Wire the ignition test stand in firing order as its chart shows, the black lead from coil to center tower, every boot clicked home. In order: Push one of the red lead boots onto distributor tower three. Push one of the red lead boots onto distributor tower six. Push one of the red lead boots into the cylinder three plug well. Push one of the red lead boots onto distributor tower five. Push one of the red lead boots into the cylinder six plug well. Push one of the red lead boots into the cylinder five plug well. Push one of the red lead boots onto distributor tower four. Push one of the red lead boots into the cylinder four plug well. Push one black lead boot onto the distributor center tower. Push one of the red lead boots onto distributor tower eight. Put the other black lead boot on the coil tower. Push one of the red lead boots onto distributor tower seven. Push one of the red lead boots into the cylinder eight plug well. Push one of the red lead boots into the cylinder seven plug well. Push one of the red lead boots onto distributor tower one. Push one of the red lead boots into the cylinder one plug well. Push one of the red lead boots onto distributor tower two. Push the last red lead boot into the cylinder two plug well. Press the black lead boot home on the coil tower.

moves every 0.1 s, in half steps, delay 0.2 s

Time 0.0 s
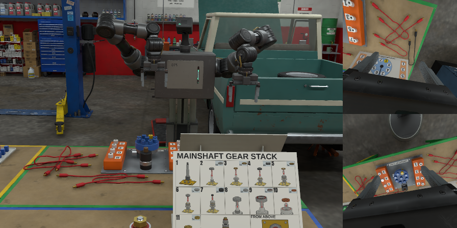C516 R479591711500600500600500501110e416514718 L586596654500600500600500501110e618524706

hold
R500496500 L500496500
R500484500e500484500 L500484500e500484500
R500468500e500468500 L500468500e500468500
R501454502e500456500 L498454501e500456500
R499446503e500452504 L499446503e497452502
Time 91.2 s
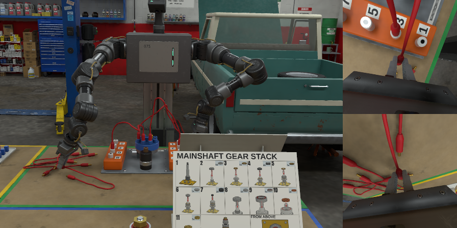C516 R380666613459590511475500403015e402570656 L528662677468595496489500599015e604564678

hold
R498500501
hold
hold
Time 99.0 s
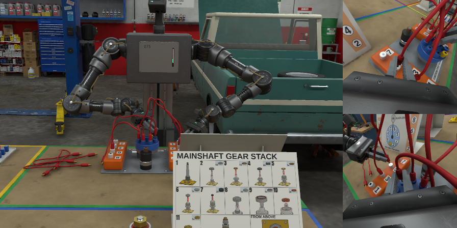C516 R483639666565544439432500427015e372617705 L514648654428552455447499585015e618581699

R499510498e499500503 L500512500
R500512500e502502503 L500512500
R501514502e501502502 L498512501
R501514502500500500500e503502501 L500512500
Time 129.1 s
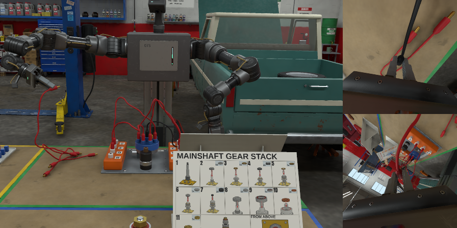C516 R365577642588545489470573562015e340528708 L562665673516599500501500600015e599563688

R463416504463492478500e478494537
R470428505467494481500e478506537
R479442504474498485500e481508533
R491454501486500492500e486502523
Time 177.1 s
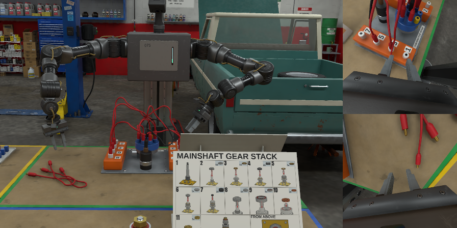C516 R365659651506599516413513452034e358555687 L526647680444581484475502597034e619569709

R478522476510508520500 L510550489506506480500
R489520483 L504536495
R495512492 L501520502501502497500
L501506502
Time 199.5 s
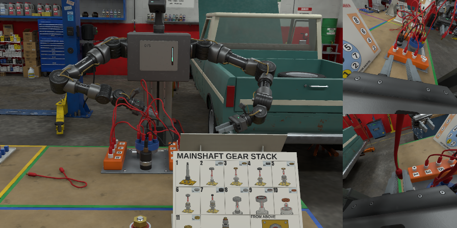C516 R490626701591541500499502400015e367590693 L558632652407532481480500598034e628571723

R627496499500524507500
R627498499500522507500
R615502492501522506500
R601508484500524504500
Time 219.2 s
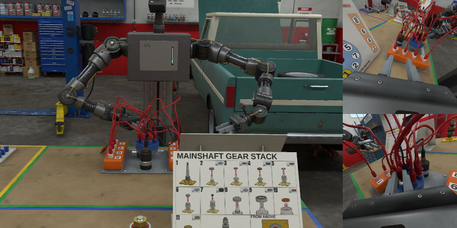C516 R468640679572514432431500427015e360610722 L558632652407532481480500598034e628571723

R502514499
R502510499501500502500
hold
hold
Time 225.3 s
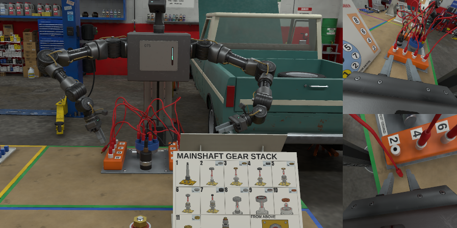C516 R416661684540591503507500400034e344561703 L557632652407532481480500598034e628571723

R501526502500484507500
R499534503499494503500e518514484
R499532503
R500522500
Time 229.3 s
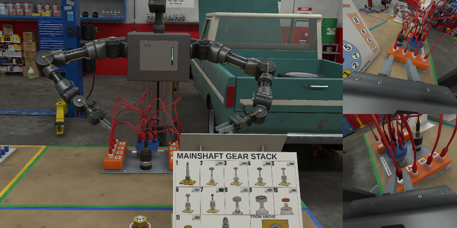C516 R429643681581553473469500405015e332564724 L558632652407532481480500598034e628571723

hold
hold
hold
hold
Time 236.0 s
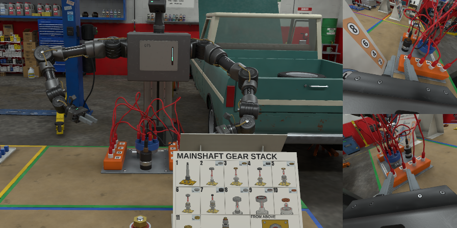C516 R404634682588532464462500407034e325558742 L530638623406534496496500600024e593577689

L381516494499508498500
L383514512499514498500
L388512525500520500500
L399510535500522500500
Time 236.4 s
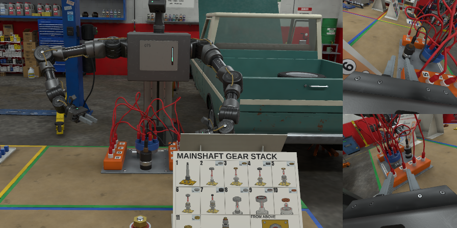C516 R404634682588532464462500407034e325558742 L506641622407535504504500600024e574580683

L410508542500522500500
L428502540500516500500
L441500537500510500500
L455500530500506500500
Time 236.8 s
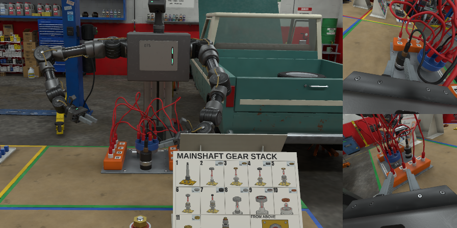C516 R404634682588532464462500407034e325558742 L486643629408535518519500598024e561581680

L470502523
L484500512
L496500505
hold
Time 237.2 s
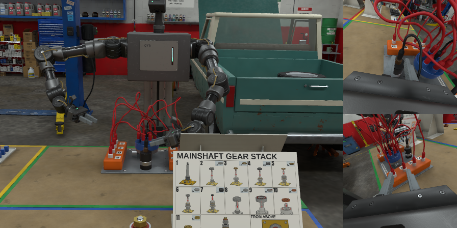C516 R404634682588532464462500407034e325558742 L479643634409535520522500598024e560581680

hold
hold
hold
hold
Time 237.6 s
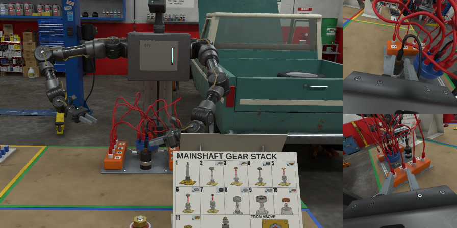C516 R404634682588532464462500407034e325558742 L479643634409535520522500598024e561581680

hold
L483504503499500498500
L466506507
L463506509
L469504507
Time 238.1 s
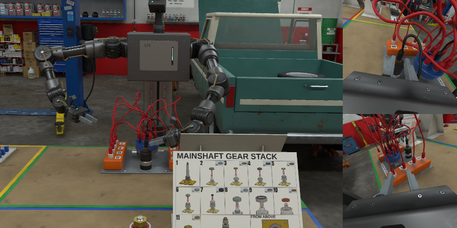C516 R404634682588532464462500407034e325558742 L477644635409536520522500598024e558582680

L483502503
hold
hold
L500498500500500500476
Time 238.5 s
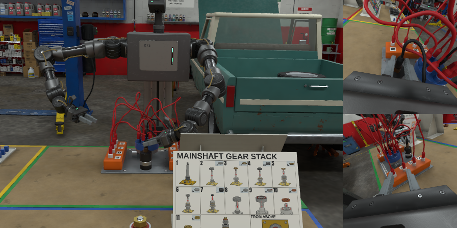C516 R404634682588532464462500407034e325558742 L471644636409536520522500598024e556582680

hold
hold
hold
L500500500
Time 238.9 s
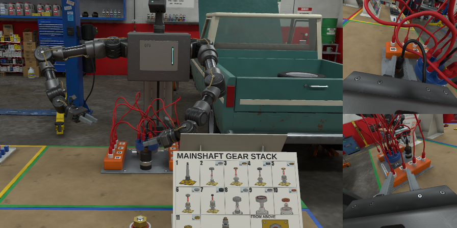C516 R404634682588532464462500407034e325558742 L472644636409536520522500598016e556582680

hold
hold
hold
hold
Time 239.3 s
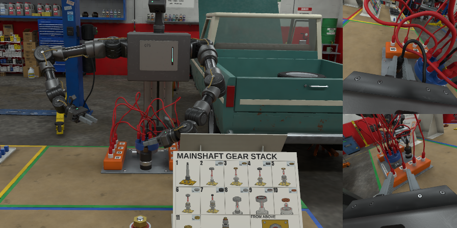C516 R404634682588532464462500407034e325558742 L472644636409536520522500598015e556582680

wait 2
L500506500499500498500
L500512500
L500518500
L500524500500500496500
L499524498
hold
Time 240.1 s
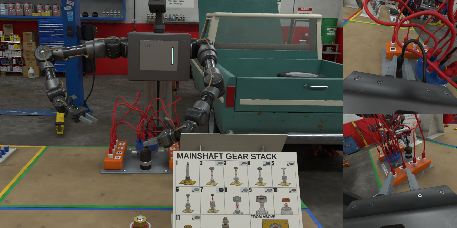C516 R404634682588532464462499407034e325558742 L472645636409536520522501597015e555583680

hold
hold
L500506500502498499500
R500500496 L500498500
L500496500500500500500
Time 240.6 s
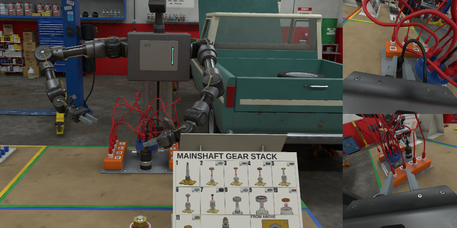C516 R404634682588532464462499407034e325558742 L471645636409537521522500597015e554583680

hold
hold
L500504500
L500510500
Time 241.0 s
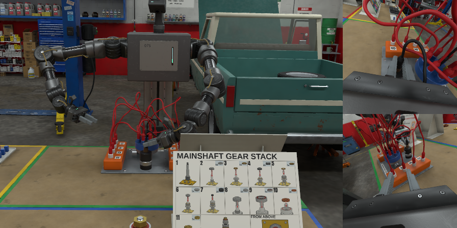C516 R404634682588532464462500407034e325558742 L471645636409537521522500598015e555583680

L500508500
L499504498500498500510
L499502498500498500507
hold
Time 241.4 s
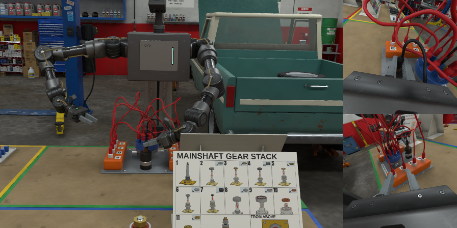C516 R404634682588532464462499407034e325558742 L471645636409536521522500597015e555583680

L500502500500500500500
L504500502
L518496498
L536492489
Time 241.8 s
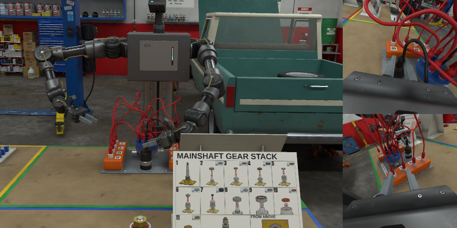C516 R404634682588532464462500407034e325558742 L471646636409536520522500598022e555583680

L554492481
L569492474500500500512
L585490466
L600486464
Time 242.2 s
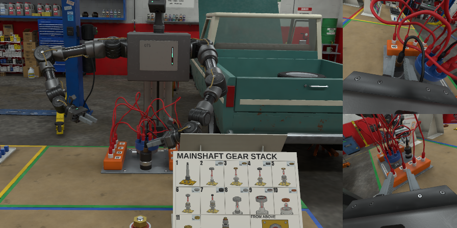C516 R404634682588532464462500407034e325558742 L480644633409537520522500598022e559581680

L614484467500498500500
L619484475500496500500
L618484485501488502500
L617482491501480502500
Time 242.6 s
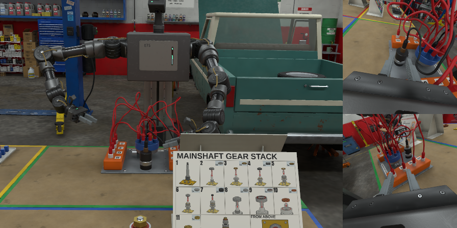C516 R404634682588532464462500407034e325558742 L502642626409537518520501598034e566580680

L610482500501474502500
L598486505501472502500
L585490508500476500500
L570494511500482500500
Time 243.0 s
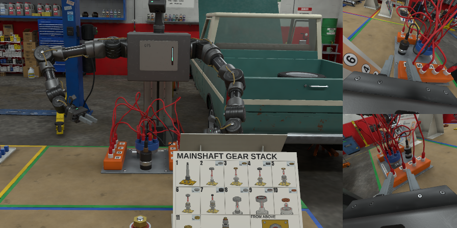C516 R404634682588532464462500407034e325558742 L526638624407536504505500600034e590576687

L552498508
L538500507
L518498503
L506500501
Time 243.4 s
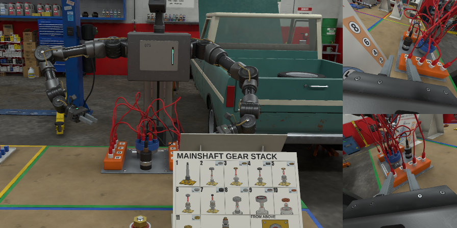C516 R404634682588532464462500407034e325558742 L539637626407536494494500600034e600574693

hold
hold
hold
hold
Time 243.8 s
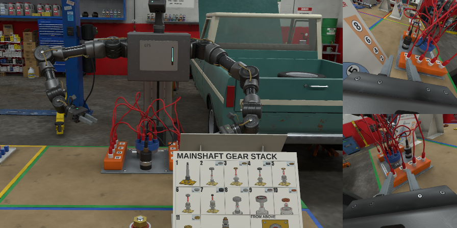C516 R404634682588532464462500407034e325558742 L541637626407536494494500600034e600574693

hold
hold
hold
hold
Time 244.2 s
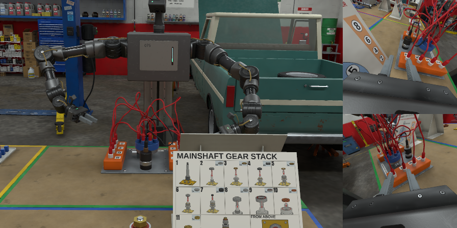C516 R404634682588532464462500407034e325558742 L541637626407536494494500600034e600574693

hold
hold
hold
hold
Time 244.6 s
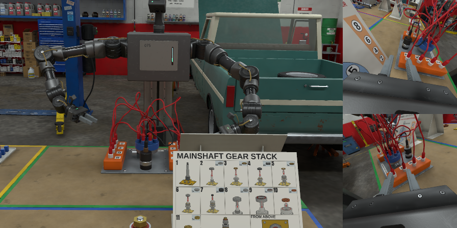C516 R404634682588532464462500407034e325558742 L541637626407536494494500600034e600574693

done
